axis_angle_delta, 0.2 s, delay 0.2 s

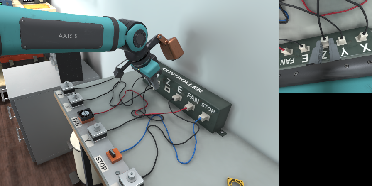R 721 -156 77, 48 -16 -86, 33 94 1, 17. Camera 172 -453 439, 70 46 -55, 57 -82 5

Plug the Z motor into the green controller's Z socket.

position: 1.6 -2.4 -1.9; rotation: -0.20 -0.05 -0.98 1.8; gripper: 0.0
